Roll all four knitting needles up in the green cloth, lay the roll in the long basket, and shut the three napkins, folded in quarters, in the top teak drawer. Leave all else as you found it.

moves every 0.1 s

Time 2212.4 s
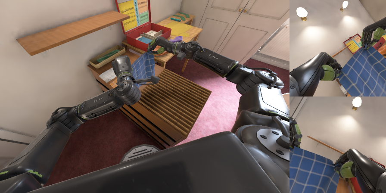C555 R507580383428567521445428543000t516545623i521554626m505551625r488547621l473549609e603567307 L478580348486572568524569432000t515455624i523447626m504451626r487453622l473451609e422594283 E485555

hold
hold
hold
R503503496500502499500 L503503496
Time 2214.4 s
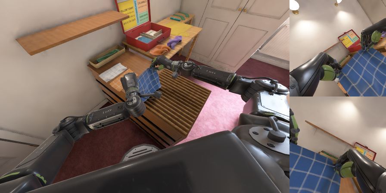C555 R512606379439574528447436555000t516545623i521554626m505551625r488547621l473549609e608572301 L483602345489576563523564427000t515455624i523447626m504451626r487453622l473451609e423603277 E485555

R486511510499500499500 L485512511499500499500
R485510511499500499500 L485511511498500499500e488498497
R485510511499500499500 L485510511e488497497
R485509511 L485509511499500500500e489497497
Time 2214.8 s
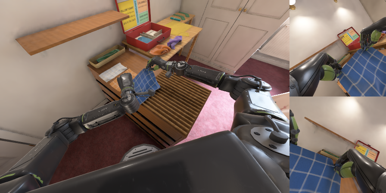C555 R506611384440576526446437556000t516545623i521554626m505551625r488547621l473549609e601575307 L477608350489578562524562426000t515455624i523447626m504451626r487453622l473451609e418602275 E485555

R486507511500501498500 L485508510499500499500
R485506511499501498500 L484507511499500499500
R484505512 L484506512499500499500
R482506513499500499500 L482505514499500500500
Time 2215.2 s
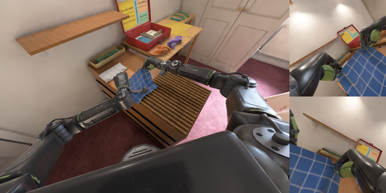C555 R499615390441577525445439557000t516545623i521554626m505551625r488547621l473549609e594576312 L470611356490579560525561424000t515455624i523447626m504451626r487453622l473451609e414602273 E485555

R481505515 L481505514499500500500
R480504516499500499500 L479505515499500499500
R480504516 L479505516499500499500e489492500
R480504515500500498500 L480504515499500500500
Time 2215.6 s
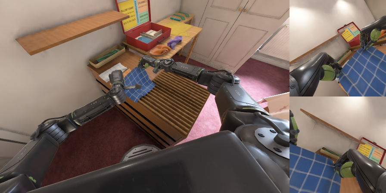C555 R491618397442578524444441558000t516545623i521554626m505551625r488547621l473549609e583578317 L462614363490580559525559423000t515455624i523447626m504451626r487453622l473451609e410599272 E485555

R481503515 L481503514499500500500
R482502514500501499500 L482502513499500499500
R484502511 L484502512
R488501509 L487502509
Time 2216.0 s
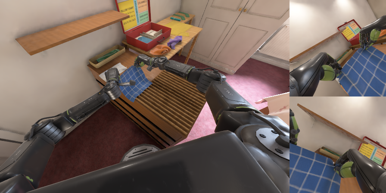C555 R483620403443579524443442559000t516545623i521554626m505551625r488547621l473549609e572578321 L455616369491581557525558422000t515455624i523447626m504451626r487453622l473451609e407597272 E485555

R491501507500500499500 L491502506
R495500503 L495500503500500500500
R498498500500500500500
R500498499
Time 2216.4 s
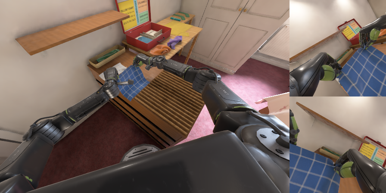C555 R482620404444579523443442559000t516545623i521554626m505551625r488547621l473549609e567579322 L453617370491582557525557422000t515455624i523447626m504451626r487453622l473451609e406597272 E485555

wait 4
L501499499
hold
L500499499
hold
hold
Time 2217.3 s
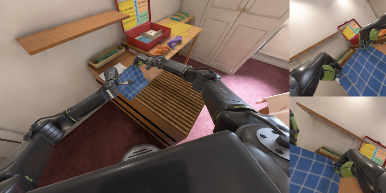C555 R482620405444579523443442559000t516545623i521554626m505551625r488547621l473549609e567579322 L453617370491581557525558422000t515455624i523447626m504451626r487453622l473451609e406597272 E485555

R497499502 L497499501
R494499504501501499500 L495499503
R492499505 L494500504
R493499504 L495501503
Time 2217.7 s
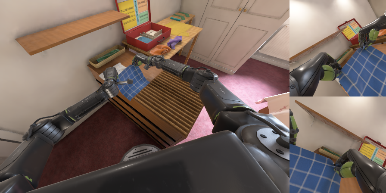C555 R480620406444580524443442559000t516545623i521554626m505551625r488547621l473549609e564579323 L452617372491582557525557422000t515455624i523447626m504451626r487453622l473451609e406596272 E485555

R497502502 L497503501
R500506499 L500506498
R502512497 L502512497e501502499
R503514497 L503516497
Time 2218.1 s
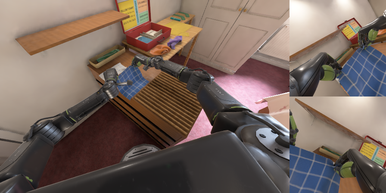C555 R479623407445580524443443559000t516545623i521554626m505551625r488547621l473549609e561581322 L452620372491581557525558422000t515455624i523447626m504451626r487453622l473451609e406597271 E485555

R503515497 L503516496
R503514496 L505515495
R505513495 L507512494
R507510493501500501500 L508511492501500500500
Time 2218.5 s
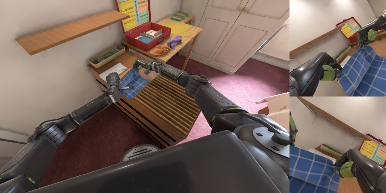C555 R481630406445580524443443559000t516545623i521554626m505551625r488547621l473549609e561585320 L454627370491581557525558422000t515455624i523447626m504451626r487453622l473451609e408600270 E485555

R509508491502500501500 L510510490502500501500
R510508490503500502500 L513510488503500501500
R512509490 L514509487503500501500
R512509489502500502500 L514510487502500501500
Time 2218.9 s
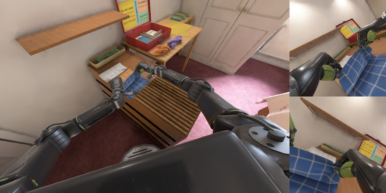C555 R484634403443578526444440557000t516545623i521554626m505551625r488547621l473549609e566591316 L458631367490579560525560424000t515455624i523447626m504451626r487453622l473451609e411605267 E485555

R511508489 L513511487502500501500
R511510489501500502500 L513512487502500500500e507507496
R512510489502500502500 L514512487502500500500
R512510489 L514512488502500501500
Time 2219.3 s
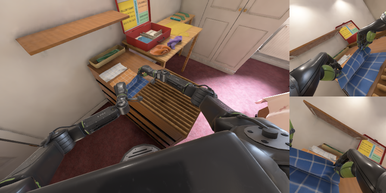C555 R489639398441576528446437556000t516545623i521554626m505551625r488547621l473549609e570597312 L464636361489577562524563426000t515455624i523447626m504451626r487453622l473451609e415609265 E485555

R510508490501500501500 L512511488
R509508491 L511511489501500500500
R508508492 L510510491
R507508493 L508510491
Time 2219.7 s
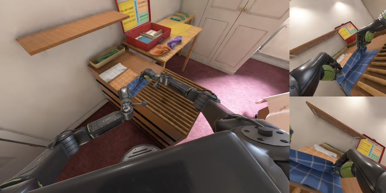C555 R495643394440575529447436555000t516545623i521554626m505551625r488547621l473549609e574600308 L470643357489576564524564427000t515455624i523447626m504451626r487453622l473451609e418612263 E485555

R506507494 L507508492
R506507494 L507508493
R504505495 L506507494
R503504496 L504505495
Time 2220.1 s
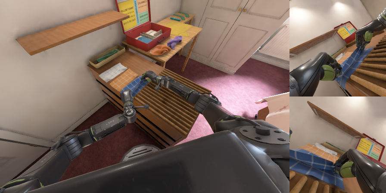C555 R497647392440575529447436555000t516545623i521554626m505551625r488547621l473549609e575602306 L473646354489576564524564427000t515455624i523447626m504451626r487453622l473451609e421614262 E485555

L501502497
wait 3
R500499499
hold
R500499500
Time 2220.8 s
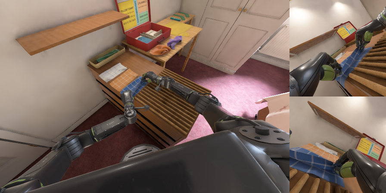C555 R498648392440575529447436555000t516545623i521554626m505551625r488547621l473549609e575602305 L473647353489576564524564427000t515455624i523447626m504451626r487453622l473451609e421615261 E485555

hold
hold
hold
hold
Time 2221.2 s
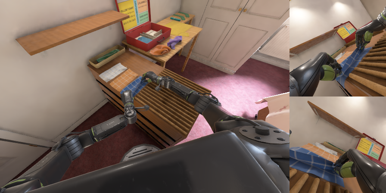C555 R498648392440575529447436555000t516545623i521554626m505551625r488547621l473549609e575602305 L473647353489576564524564427000t515455624i523447626m504451626r487453622l473451609e421615261 E485555

hold
hold
R497499501504501501500 L498501500503499501500
R495500503507502503500 L497503500506498502500e504501502
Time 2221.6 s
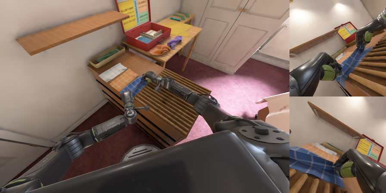C555 R497648392440573532448433553000t516545623i521554626m505551625r488547621l473549609e574603305 L473648354487574566524567429000t515455624i523447626m504451626r487453622l473451609e422615261 E485555

R495501503507503503500 L497504500507497502500
R496501503506503503500t502517492i499487495 L497502500506498502500t502481492i497513495
R498500502t501512495i500491496m500497498r500502501l499503500 L499501500503499501500t501487494i497510496m500503497r500498500l500498500
Rt500501499i500497498m499502499r500506501l499505500 L499499499t501499498i498502498m500497498r500493500l500495500
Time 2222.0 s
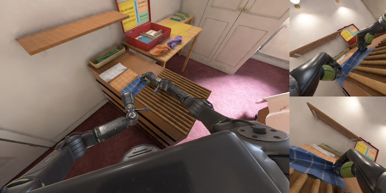C555 R496648394438569538452428550000t516544623i521554626m505551625r488548621l473549609e569607302 L472649354484569570524572434000t515455624i522446626m504451626r487452622l473450609e424615262 E485555

R500498500501500500500t499494501i500502499m499505500r500508500l501506500 Lt500508500i499498499m500493499r500489501l500493500
Rt499492501m500505500r500507500l501506500 L499499499t500509501i499498499m501493500r500492500
Rt499492501i500501500m500504501l500506500 Lt499509502m500494501l500494500
Rt500494500i500503500m500504500r500504500l499506500 Lt500506501i500496500m500496501r500497499l500494500
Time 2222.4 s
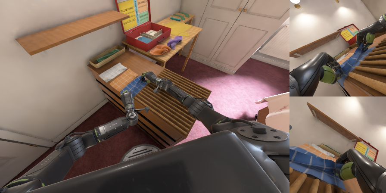C555 R496648394438568539452428550005t515536624i521556625m504557625r488557622l473558609e569608302 L472649354484570570524572434007t515464625i521443625m504442625r487442622l473442609e424615262 E485555

R499498499t500497500 Lt500503500m500498500
Rt500497500i500504500m500503500r500504500l500504500 L499497500t500503500i500495500m500496500r500495500l500495500
R500497499l500503500 Li500497500m500497500
R500497499t500496500i500504500m500504500r500504500l500504500 L499497500t500505500i500495500m500495500r500495500l500495500
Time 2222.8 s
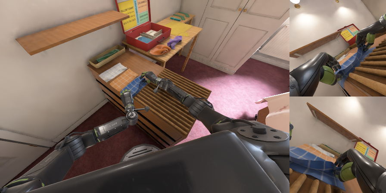C555 R496648394438568539452428550013t515533624i521561625m504560625r488561622l473563609e569607302 L472648355484570570524572434015t515468625i521438625m504438625r487437622l473436609e424615262 E485555

R500497499 L500497499i500497500m500497500
R500497499t500496500i500504500m500504500r500504500l500504500 L500497499t500505500i500496500m500496500r500496500l500495500
R500496500 L499497499i500497500m500497500r500497500
R500496499 L499497499t500503500i500497500m500497500
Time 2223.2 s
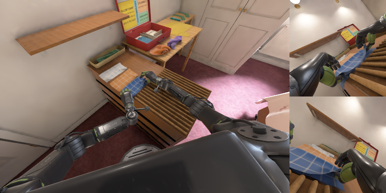C555 R496647394438568539452428550021t514529624i521565625m504565625r488565622l473567609e569607303 L472647355484570570524572434024t515473625i521434625m504434625r487433622l473431609e423615262 E485555

R501496498 L500497498r500499500
R503497497i500501500m500501500r500501500l500501500 L501497495r500499500l499499500
R506496495 L501498492
R508495493t501499500 L502498490i500499500m500499500r500499500l500499500
